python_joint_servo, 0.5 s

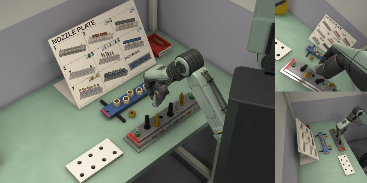R joints -56 -2 132 2 -93 -2, 302 373 161, -1 1 -100, 52 85 0, 3, tips 20 40 148, 21 71 150, 8 54 76, -13 52 68. Torso joints 755. Base. Camera -728 100 1235, 68 22 -70, 30 -96 -2
arm.servo_j([-0.970, -0.033, 2.298, 0.038, -1.619, -0.034])
arm.gripper.move(0.003)
arm.move_thumb(0.020, 0.040, 0.148)
arm.move_index(0.021, 0.071, 0.150)
arm.move_middle(0.008, 0.054, 0.076)
arm.move_ring(-0.013, 0.052, 0.068)
torso.move(0.755)
base.move(0.000, 0.000, 0.000)

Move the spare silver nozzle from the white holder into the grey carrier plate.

arm.servo_j([-0.885, -0.098, 2.190, 0.081, -1.450, -0.116])
arm.gripper.move(0.000)
arm.move_thumb(0.022, 0.058, 0.142)
arm.move_index(0.025, 0.053, 0.144)
